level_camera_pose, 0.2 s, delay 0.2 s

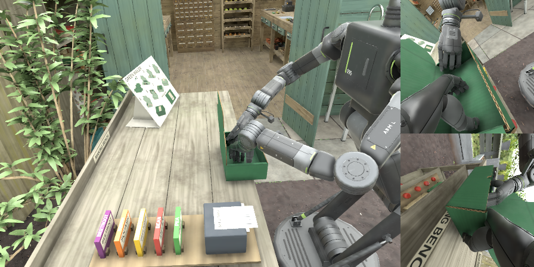R 107 633 993, -73 68 7, -6 4 -100, 4, tips 17 46 121, 26 64 123, 4 66 125, -16 65 119, -30 98 106. L 138 641 822, -2 100 -4, 15 -3 -99, 70, tips 15 -4 124, 21 -89 126, 4 -89 125, -12 -90 122, -28 -92 108. Base. Camera 1519, -3 51 86, 100 5 0
R527658498427568507494504400004t500500500i500500500m500500500r500500500l500500500 L534660455498600496515497401070t500500500i500500500m500500500r500500500l500500500 B500500500

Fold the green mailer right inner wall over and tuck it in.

R526657497434574507493503400005t500499500i500501500m500501500r500501500l500501500 L535665454501600491515491402076t500499500i501501500m499489502
